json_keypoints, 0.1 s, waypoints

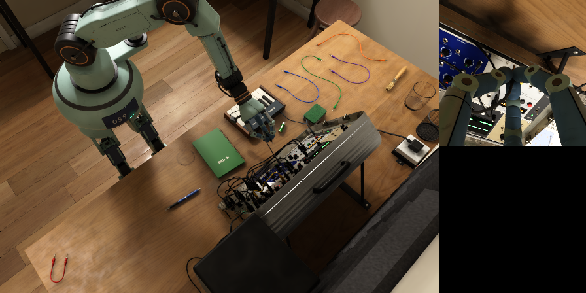R 515 330 92, 85 -2 -53, 3 100 1, 2, tips 0 -9 146, 7 4 146, -8 5 146. Base. Camera 880 -187 1099, -39 31 -87, 66 75 -3
{"arm": {"points": [413.5, 332.1, 156.5, 514.5, 318.8, 92.2, 515.3, 340.5, 92.5], "thumb": [0.0, -8.6, 146.2], "index": [7.3, 4.2, 145.7], "middle": [-8.0, 5.3, 145.6]}, "base": [0.0, 0.0, 0.000]}

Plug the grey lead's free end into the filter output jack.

{"arm": {"points": [426.6, 338.3, 199.4, 523.7, 321.4, 129.7, 534.7, 338.8, 145.5], "thumb": [0.0, 7.4, 137.2], "index": [-11.7, -7.7, 131.8], "middle": [10.9, -5.8, 132.6]}, "base": [0.4, 0.3, 0.000]}
